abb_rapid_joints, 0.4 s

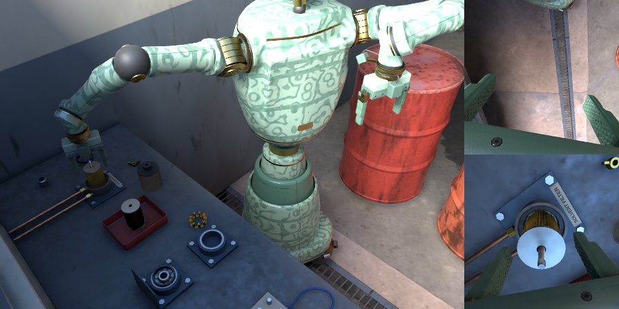R joints 143 61 96 81 37 59 37, 17 -725 109, 1 1 -100, -1 100 0, 78. L joints 122 22 -97 100 -100 108 -137, 406 55 329, 0 0 -100, 0 100 0, 110. Torso joints 341. Base. Camera 1077 -598 958, -71 24 -66, 37 93 -5
T_ROB_R: MoveAbsJ [143.0,60.9,96.4,81.1,37.3,58.7,37.0], vmax, fine, tool0;
T_ROB_R: g_MoveTo 77.9;
T_ROB_L: MoveAbsJ [122.4,21.6,-96.7,100.4,-99.7,107.9,-137.2], vmax, fine, tool0;
T_ROB_L: g_MoveTo 110.0;
Set_torso [340.8];
Set_base [0.0,0.0,0.0];

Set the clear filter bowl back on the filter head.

T_ROB_R: MoveAbsJ [145.2,51.1,91.2,92.0,38.5,61.1,32.6], vmax, fine, tool0;
T_ROB_R: g_MoveTo 94.9;
T_ROB_L: MoveAbsJ [122.2,21.6,-96.8,100.5,-99.8,107.7,-137.2], vmax, fine, tool0;
Set_base [0.0,0.1,0.0];
